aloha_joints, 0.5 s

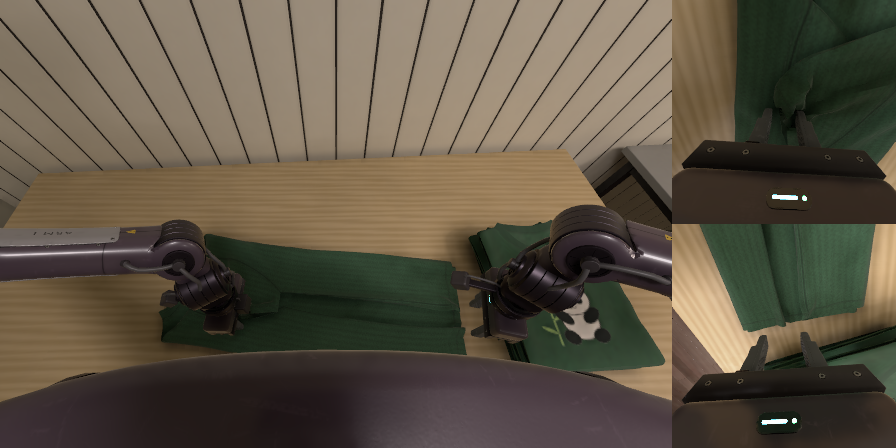R joints 82 84 -107 140 -73 -20 -115, 259 -280 113, 0 0 -100, 98 -20 0, 47. L joints 77 59 -118 126 -60 -27 59, 285 218 31, 0 0 -100, 100 -3 0, 34. Torso joints 788. Base. Head 0 58. Camera 123 -1 685, 53 0 -85, 0 -100 0
[1.340, 1.034, -2.051, 2.193, -1.054, -0.478, 1.031, 0.31, 1.424, 1.461, -1.871, 2.445, -1.281, -0.351, -2.007, 0.43, 0.788, 0.000, 0.000, 0.000, -0.003, 1.012]

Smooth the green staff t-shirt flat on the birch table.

[1.330, 1.056, -2.060, 2.212, -1.044, -0.498, 1.022, 0.36, 1.424, 1.461, -1.871, 2.445, -1.281, -0.351, -2.007, 0.43, 0.788, 0.000, 0.000, 0.000, -0.005, 1.011]
